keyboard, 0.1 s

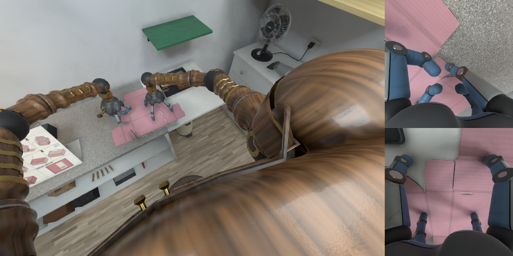R -267 830 626, 0 100 0, -24 0 -97, 195, tips 0 -110 179, 110 0 179, 0 110 179, -110 0 179. L -536 793 512, -13 99 -8, -87 -15 -47, 14, tips 0 -1 178, 34 0 132, 0 -34 132, -34 0 132. Base. Camera 848, 0 88 47, 100 0 0

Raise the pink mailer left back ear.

R> x1 L> a5 f1 s3 i1 l2 x7 thumb 0 1 1
